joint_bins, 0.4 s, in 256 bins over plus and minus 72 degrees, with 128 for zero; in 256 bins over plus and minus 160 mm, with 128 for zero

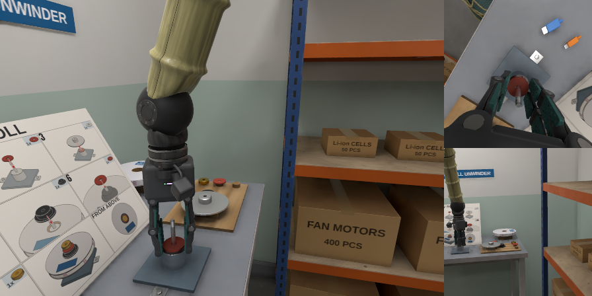R joints 141 -14 15 115 4 -24 54, 626 -13 58, -1 1 -100, 60 80 0, 37. Torso joints 600. Base. Camera 275 220 347, 67 -69 -28, -72 -70 0

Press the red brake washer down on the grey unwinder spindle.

127 128 128 128 128 128 128 128 128 128 128 128
